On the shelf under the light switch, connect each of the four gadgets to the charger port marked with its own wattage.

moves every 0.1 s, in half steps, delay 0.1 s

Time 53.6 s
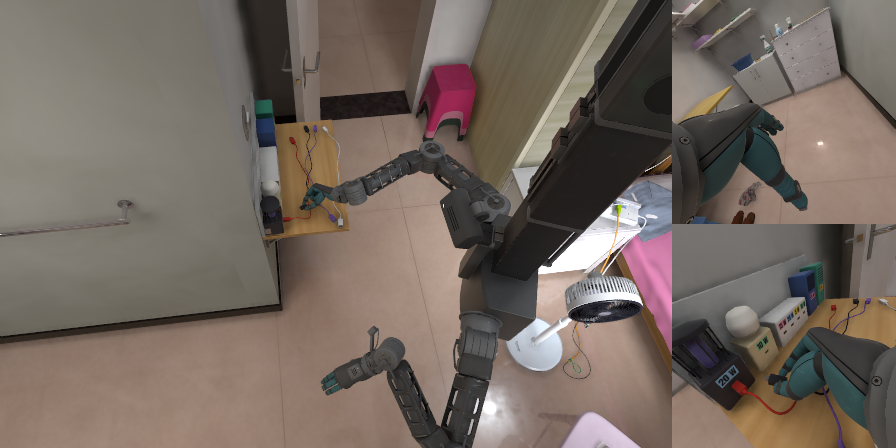C560 R477873487433567469459502591003t515534625i516559626m507544567r490541559e596851528 L511865325485599506589511544096t515512623i521394624m504394625r487393622e588864268

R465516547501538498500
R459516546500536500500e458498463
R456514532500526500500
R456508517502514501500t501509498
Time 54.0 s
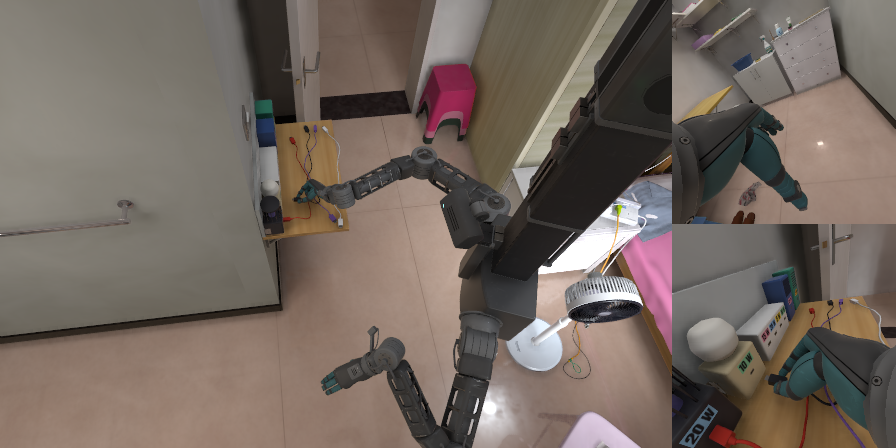C560 R470876496428568486484503599003t515534625i516559626m507544567r490541559e589852521 L511865325485599506589511544096t515512623i521394624m504394625r487393622e588864268

R465506505503506499500t501508498
R475504500
hold
R496500499
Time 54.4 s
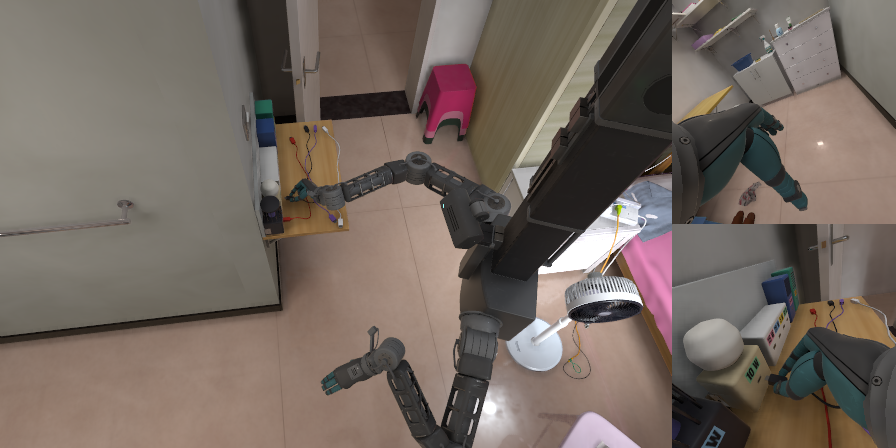C560 R463877498428569490488502599003t515534625i516559626m507544567r490541559e583851515 L511865325485599506589511544096t515512623i521394624m504394625r487393622e588864268

hold
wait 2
R494494498498494493500
R491490497499490485500
R488490498500492487500
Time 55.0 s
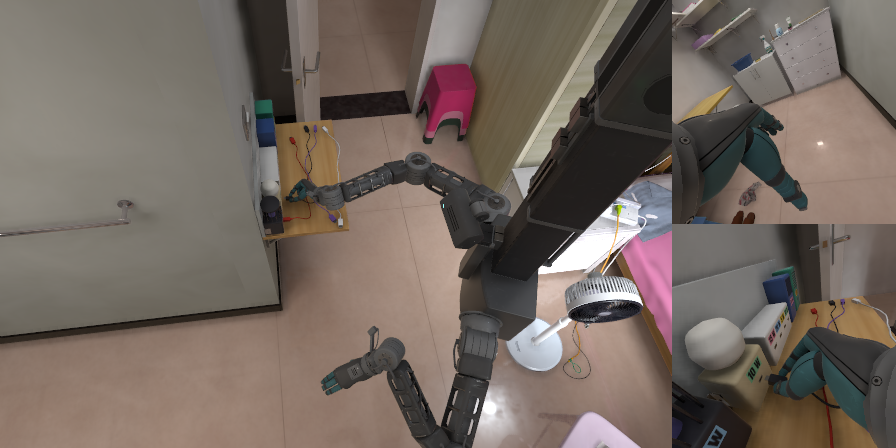C560 R463877497429570489487502599003t515534625i516559626m507544567r490541559e582851514 L511865325485599506589511544096t515512623i521394624m504394625r487393622e588864268

R490500499500496494500
R494504500
R495504503
R494506504
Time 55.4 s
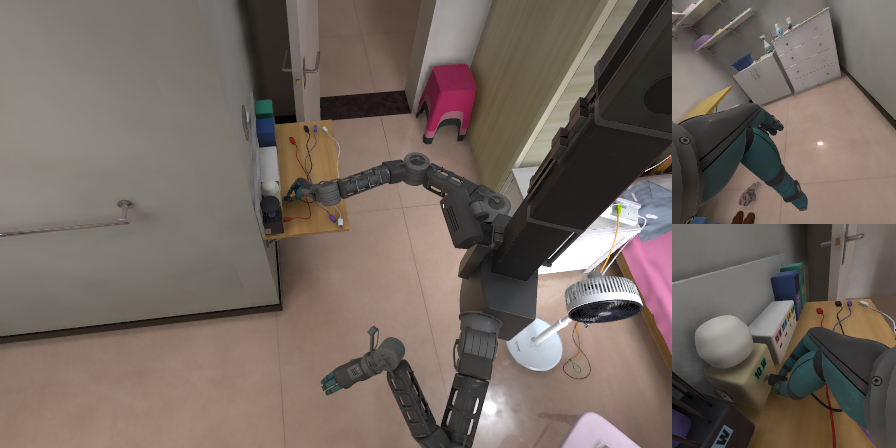C560 R461876497434574486483504599003t515534625i516559626m507544567r490541559e580850512 L511865325485599506589511544096t515512623i521394624m504394625r487393622e588864268

hold
R496502501
hold
hold
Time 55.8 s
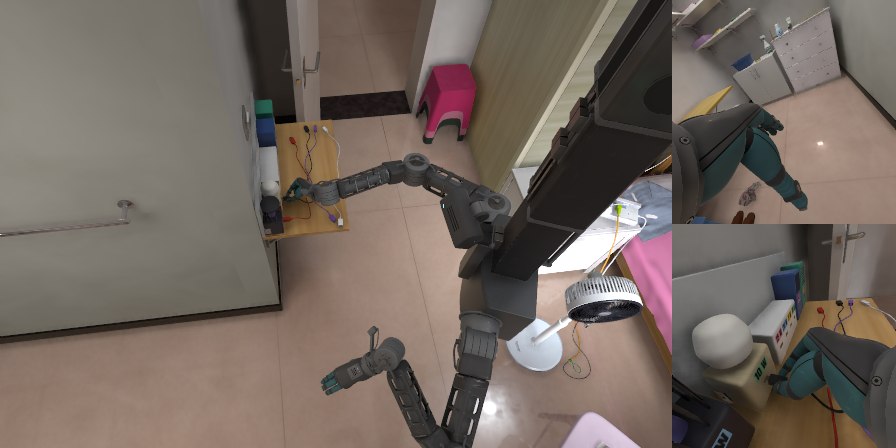C560 R460877498434574486483504599003t515534625i516559626m507544567r490541559e580850512 L511865326485599506589511544096t515512623i521394624m504394625r487393622e588864268

hold
hold
R500500500
R498500499
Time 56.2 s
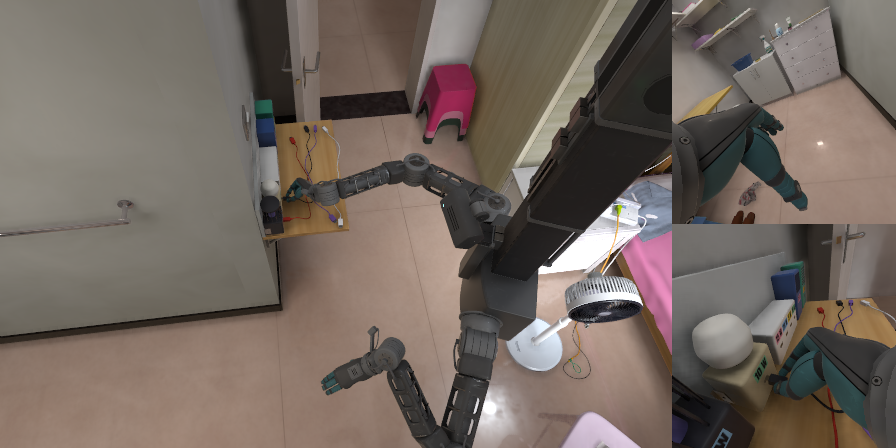C560 R460877497434574486483504599003t515534625i516559626m507544567r490541559e580850511 L511865326485599506589511544096t515512623i521394624m504394625r487393622e588864268

R497500497
R496498494
Rt502509498i502490497
Rt502511497i502489496m500501499r500501499
